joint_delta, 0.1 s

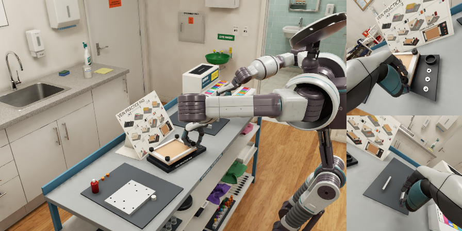R joints 97 71 -95 128 -135 66 -109, 599 -280 164, 0 1 -100, 100 -5 0, 24, tips 21 35 153, 30 80 155, 6 80 154. L joints 110 39 -119 123 44 -83 121, 608 131 89, 0 0 -100, -89 -45 -1, 32, tips 21 -32 153, 34 -83 154, 8 -84 154. Torso joints 531. Base. Camera -115 1495 1023, 48 -76 -44, -85 -52 -3

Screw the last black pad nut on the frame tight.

R500500500500500500500501t500499500i500500500m500499500 L500500500500500500500505t500503500i500498500m501498500 B500500500
